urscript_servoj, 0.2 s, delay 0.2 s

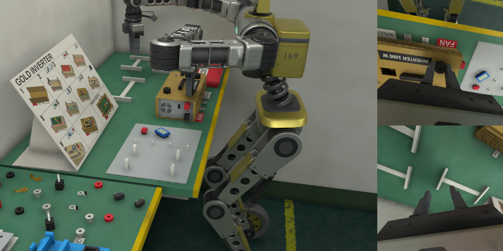R joints 94 45 -90 84 93 -93 10, 511 -252 136, 0 0 -100, -48 87 0, 47. L joints 93 24 -94 131 90 -86 95, 265 45 94, 0 0 -100, 20 98 0, 24. Torso joints 358. Base. Camera 226 1440 710, 2 -88 -48, -100 -4 3
servoj([1.6489, 0.7812, -1.5677, 1.4582, 1.6228, -1.6313, 0.1727]) # right
rq_move(147) # right
servoj([1.6293, 0.4249, -1.6416, 2.2931, 1.5783, -1.4973, 1.6632]) # left
rq_move(199) # left
set_torso([0.358])
set_base([0.000, 0.000, 0.0000])

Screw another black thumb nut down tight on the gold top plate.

servoj([1.6519, 0.7799, -1.5665, 1.4564, 1.6243, -1.6350, 0.1725]) # right
servoj([1.6384, 0.4276, -1.6518, 2.2968, 1.5787, -1.4871, 0.7523]) # left
rq_move(222) # left
set_torso([0.356])
set_base([0.000, 0.000, -0.0001])
